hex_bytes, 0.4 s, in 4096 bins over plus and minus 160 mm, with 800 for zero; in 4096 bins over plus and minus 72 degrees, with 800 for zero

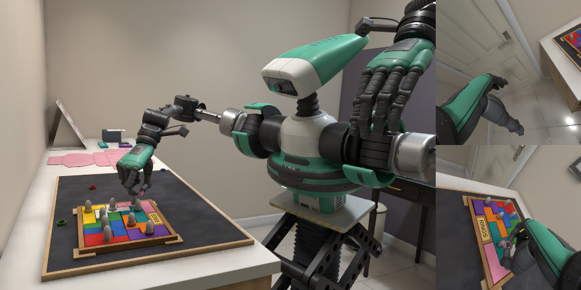R -199 277 829, 1 100 -1, -39 0 -92, 8, tips 18 30 107, 18 62 108, 7 44 65, -10 42 58, -22 41 52. L 245 40 491, 0 100 0, 77 0 63, 96, tips 15 12 123, 21 -106 124, 4 -106 125, -13 -107 122, -28 -104 102. Base. Camera 348, 1 16 99, 100 -4 0

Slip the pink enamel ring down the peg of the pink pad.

6766CC84E8027F7700FFF800800800800800800800800800800800800800800800800800800800800800000800800800800800800800800800800800800800800800800800800
